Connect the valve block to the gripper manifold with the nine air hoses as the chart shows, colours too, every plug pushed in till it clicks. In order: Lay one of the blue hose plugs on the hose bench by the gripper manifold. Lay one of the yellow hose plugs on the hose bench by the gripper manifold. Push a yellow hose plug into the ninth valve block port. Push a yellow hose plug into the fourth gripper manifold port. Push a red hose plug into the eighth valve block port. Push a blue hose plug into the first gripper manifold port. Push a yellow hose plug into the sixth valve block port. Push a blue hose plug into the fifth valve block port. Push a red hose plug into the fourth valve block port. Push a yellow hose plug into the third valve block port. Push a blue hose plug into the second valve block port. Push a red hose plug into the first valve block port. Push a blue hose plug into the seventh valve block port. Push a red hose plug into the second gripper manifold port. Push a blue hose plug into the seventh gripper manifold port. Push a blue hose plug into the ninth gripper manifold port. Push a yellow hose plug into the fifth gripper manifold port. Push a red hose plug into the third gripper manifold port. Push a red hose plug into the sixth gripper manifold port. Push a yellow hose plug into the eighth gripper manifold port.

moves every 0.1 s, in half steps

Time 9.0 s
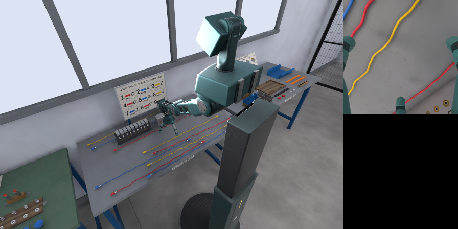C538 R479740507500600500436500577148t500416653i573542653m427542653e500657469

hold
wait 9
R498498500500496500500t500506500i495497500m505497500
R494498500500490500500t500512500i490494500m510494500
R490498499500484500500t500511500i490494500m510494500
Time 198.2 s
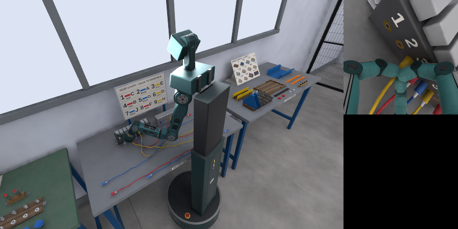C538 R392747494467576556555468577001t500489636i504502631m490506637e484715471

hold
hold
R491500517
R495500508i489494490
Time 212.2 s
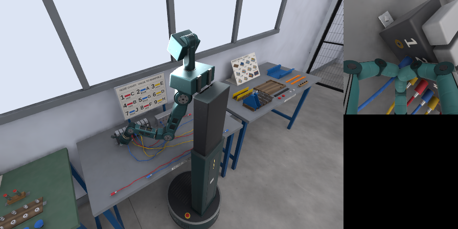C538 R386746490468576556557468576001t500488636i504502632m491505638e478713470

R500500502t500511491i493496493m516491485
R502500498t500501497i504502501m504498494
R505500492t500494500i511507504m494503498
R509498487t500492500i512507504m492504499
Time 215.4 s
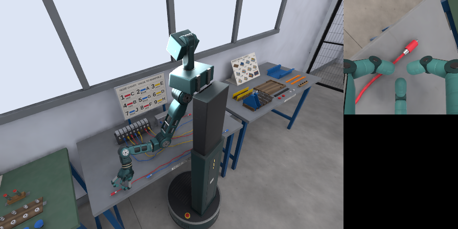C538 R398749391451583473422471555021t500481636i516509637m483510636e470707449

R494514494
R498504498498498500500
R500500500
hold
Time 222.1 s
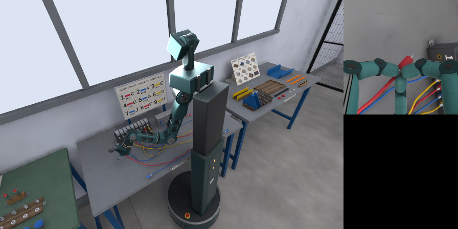C538 R388738454451576542528468591006t500488636i509505634m490506637e480714462

R493508572504536502500
R489516577504534502500
R482522581502532502500
R479526573502524502500
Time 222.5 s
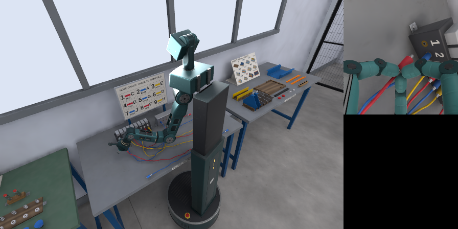C538 R386741471463575555551467580006t500488636i509505634m490506637e478713464

R478526559502514502500t500504498i499499500m506497496
R481524541t500505497i498499499m506496495
R486516525500502500500i498499500m506497496
R493508512t500504498i499500500m505497496
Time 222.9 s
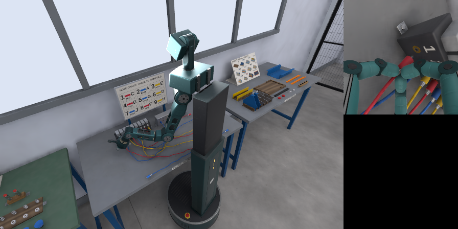C538 R382746481466574558556466576005t500488637i508505633m490506637e476712466

hold
hold
Rm506497496
R500500502
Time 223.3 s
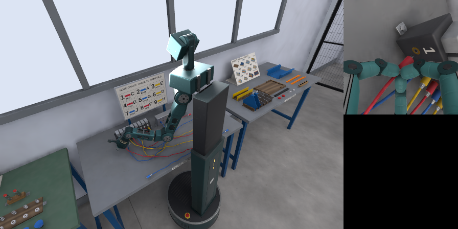C538 R382746481466574558556466576004t500488637i508505633m490506637e476712467

R498500504
R498500506498500500500
R495500508496498500500
R493500510496498498500
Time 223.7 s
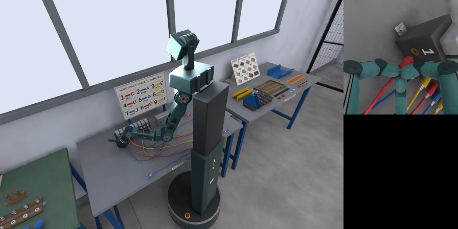C538 R381746482466575557556467576004t500488637i508505633m490506637e475712467

R493502512
R493502512
R491500511
R491500511498498500500
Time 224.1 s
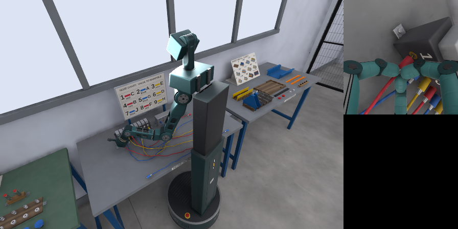C538 R380747484467576556555468577005t500488637i508505633m490506637e473711468

Rt500505497i499499500m507496495
hold
Ri498499499m508496494
Rt500506496
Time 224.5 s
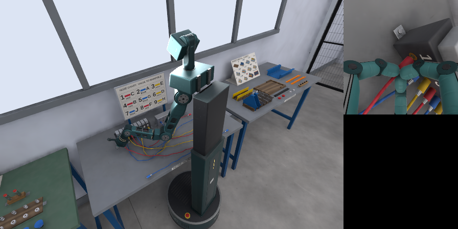C538 R380747484467577555555468578004t500488637i507504633m490506637e473711468

R495500510t500507495i497498498m510494492
R493500514t500512492i492495494m516491487
R489498519t500516487i487493488m521488480
R486498523
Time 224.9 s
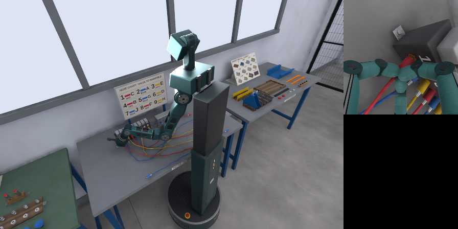C538 R379747485467577555554468578002t500489636i504502632m490506637e472711469

R484500527t500517488m522487480
R482500531
R482498533
R484500531
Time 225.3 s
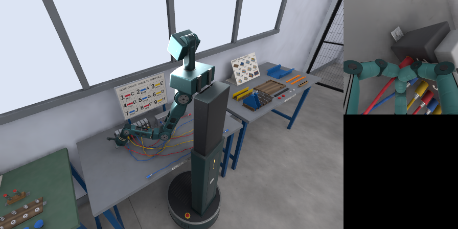C538 R379747486467577554554468578001t500489636i504502631m490506637e471711469

hold
hold
R491500517
R497500508t500516488i489494490
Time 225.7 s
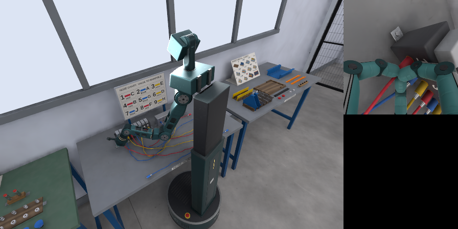C538 R379746486467577555554468578001t500489636i504502631m490506637e472711469

R500500502t500511491i494496494m516491486
R502500496t500501497i504502501m504498495
R507500492t500493500i511507505m495503499
R509498487t500492500i511507504m493504499
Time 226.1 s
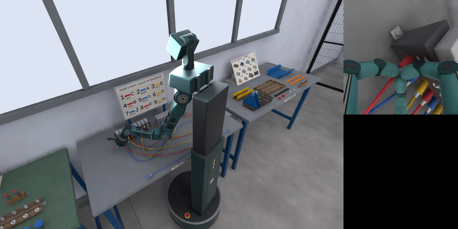C538 R379746485467576555555468577009t500485636i510506634m490506635e473711469

R511490481t500492501i509505504m492505501
R516482475t500497501m492504502
R528468466500490500500m496502501
R543460459500480500500t500501500m500500501
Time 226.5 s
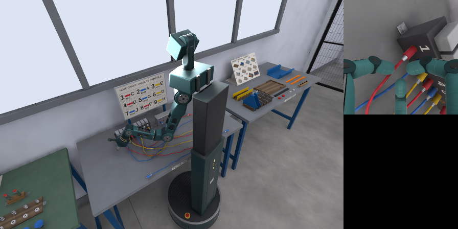C538 R384741478463576553551468580023t500480637i516509637m482511637e476712467

R553472456498472498500m502499500
R559490456498468498500
R561500454498464498500
R561504454498464496500
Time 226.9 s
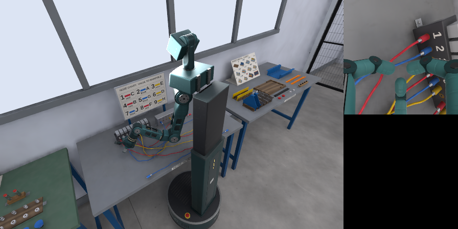C538 R397739468452577542529469591021t500481637i516509637m483510637e487716467

R559504454500464496500
R559506454498464498500
R559506454498464498500
R559504456498466496500
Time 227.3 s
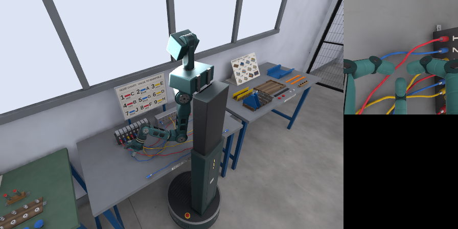C538 R410740457444578527503469595021t500481637i516509637m484509637e500718468

R559504456498466496500
R559506454500464498500
R557506456500464498500
R557504456498464496500
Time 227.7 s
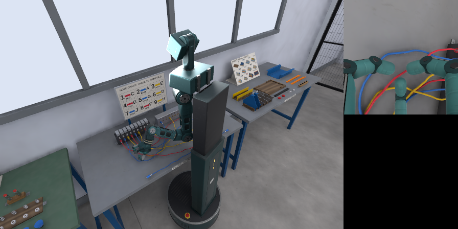C538 R423741447440580511477469592021t500481636i516509637m484509637e510718470

R557504456498464496500
R557506454500464496500
R557504454500464496500
R559504454500464496500
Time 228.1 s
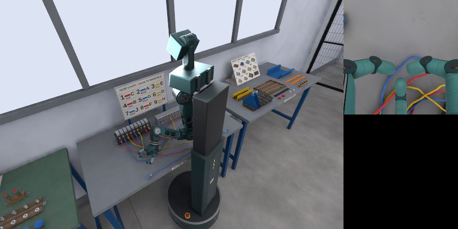C538 R434742438441581497455470584021t500481636i516509637m484509637e517718472

R557504456500464498500
R557506456500464498500
R555510454500466496500
R549514455500466496500
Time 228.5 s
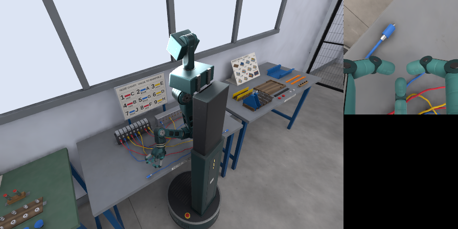C538 R448743426446582481431471567021t500481636i516509637m484509637e521717476

R539522459500470496500
R527528464500476498500
R510530473500486498500
R499528484500492498500
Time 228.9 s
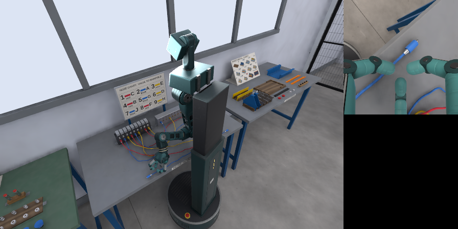C538 R453749419451583473422471555021t500481637i516509637m484509637e521717478

R494516494
R498506498
hold
hold
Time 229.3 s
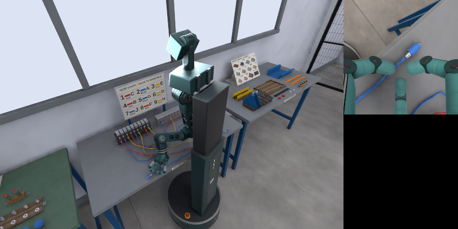C538 R452751418451583473421472554021t500481636i516509637m484509637e520717477

R492502497500498500500
R481504491
R475506486498496500500
R475510486
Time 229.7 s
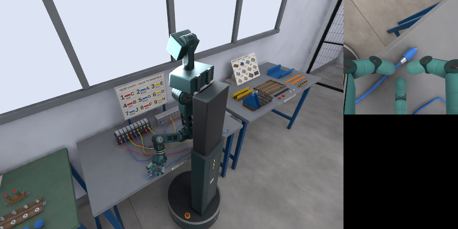C538 R448752416452583471420472553021t500481637i516509637m484509637e517717475

R477512486500496500500
R481514489
R485516491500498500500
R488516493500498500500
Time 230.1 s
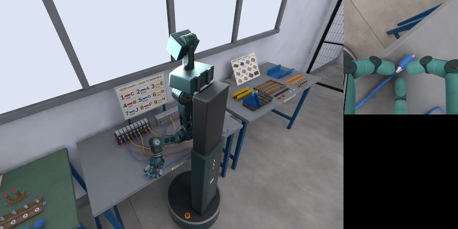C538 R444755414453583470419472551021t500481636i516509637m484509637e513718473

R492512495
R496510498
hold
hold
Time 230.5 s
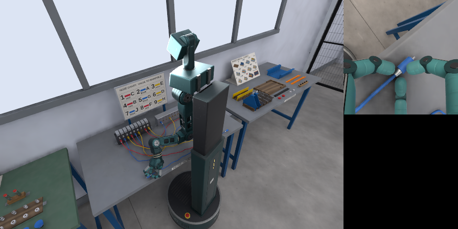C538 R443756413452583470419471551020t500481636i516509637m484509636e512718472

Rt500505500i496497500m504498501
hold
R500506498i495497500
Rt500504500i501500500m505497500
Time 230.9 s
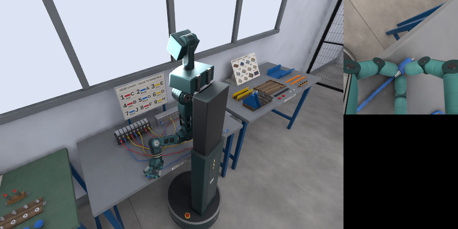C538 R443756413452582470419471551013t500486636i514508636m488507637e512718472

Rt500504500m505497500
Rt500502500m505497500
R500506502t500501498i496498498m502499497
Rt500502497i493496496m504498495
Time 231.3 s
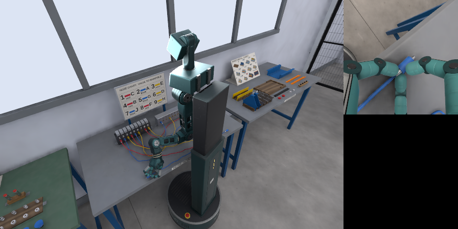C538 R443757413452583470419472551011t500487637i515508636m490506637e512718472

Rt500504497i493496497m505497495
R500506500m505497497
hold
hold
R500508500
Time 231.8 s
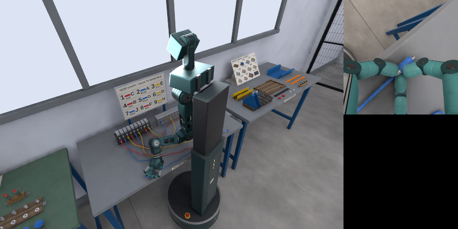C538 R443757413452582470419472551008t500487637i511506633m490506636e512718472

hold
R500504500
R500498500i498499501
R500488500
R500474500m505497496
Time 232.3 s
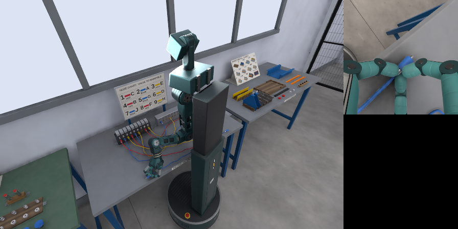C538 R443755413453583470419472551007t500488636i510506634m490506637e512718472

R500466500i498499500
R502466500
R500476500
R500488500t500504498
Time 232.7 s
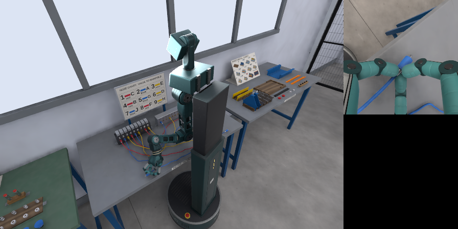C538 R443749413453583470419472551006t500488636i510506634m490506637e510718471

hold
hold
hold
R497496512500506500500
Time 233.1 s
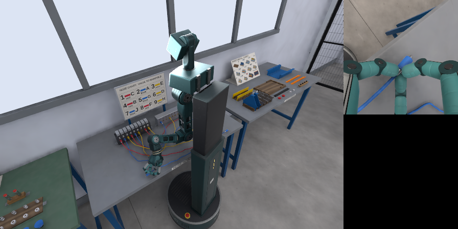C538 R444748413453583470419472551006t500488637i510506635m490506637e510718471

R494494526500514502500
R493490540498522502500
R495486548498528502500
R492484556500532504500
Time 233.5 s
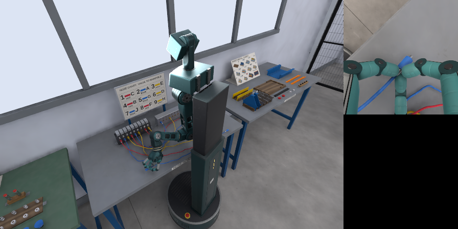C538 R442746423447582478430472565006t500488637i510505635m490506637e515718473

R490484563500536504500
R489482565500536504500
R487482565500538504500
R487484565500538504500t500504497i498499499m506496496
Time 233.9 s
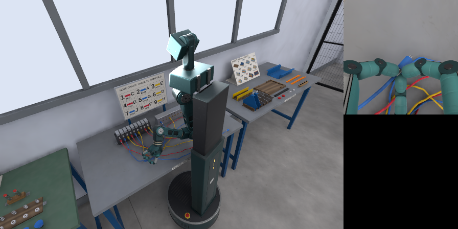C538 R439742437441580494451471582006t500488637i509505634m490506637e522717474

R487486565500538504500m505497496
R489488565502538504500
R489488565502538504500
R487490565502536504500m506497496
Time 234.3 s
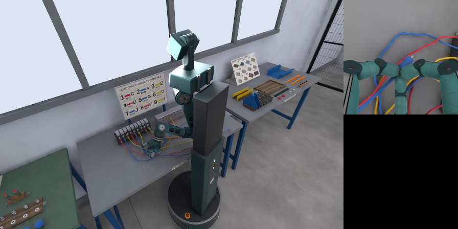C538 R437739452439579511477469592005t500488637i508505633m490506637e526716473

R485492565502536504500
R487494565502538504500
R487494565502538504500
R487496565502538502500
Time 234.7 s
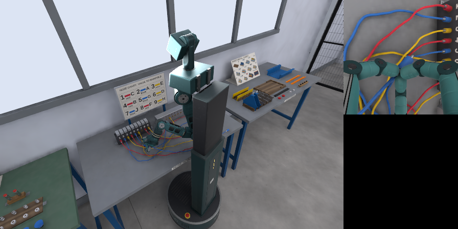C538 R434738467443577528504469595004t500488637i508504633m490506637e528716470

R487498565502538502500
R487500565504536504500
R485502565504536504500
R485504567504538502500
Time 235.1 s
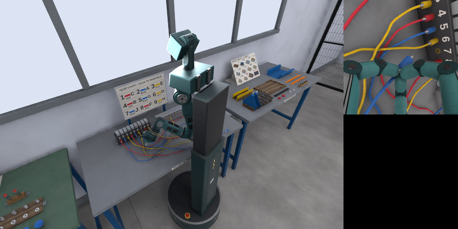C538 R432738480450576542527468591004t500488637i508504633m490506637e525716468

R483508569504538502500
R477516575504536502500
R472522580502532502500t500505497i499499500m507496495
R473526572502522502500
